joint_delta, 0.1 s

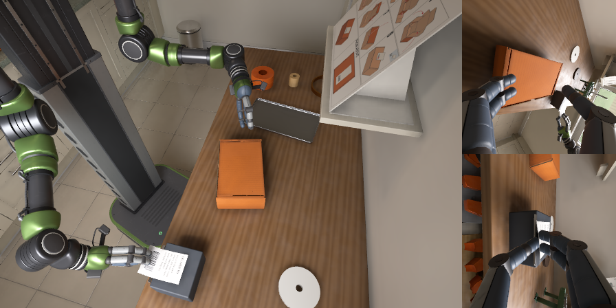R joints 36 -6 87 28 -76 -80, 486 -300 94, 72 58 -37, 31 21 93, 0, tips 0 -6 144, 12 7 147, -12 6 146. L joints 24 -11 101 82 -69 93, 509 202 178, 47 -48 -74, 52 -53 67, 73, tips 0 46 146, 12 -44 146, -12 -44 147. Torso joints 819. Base. Camera 812 -321 812, -35 49 -80, 84 54 -4

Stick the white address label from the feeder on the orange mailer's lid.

R519479577496442510500t500506498i500494498m500494497 L500500500500500500499t500500499i500499500m500500500 B500500500
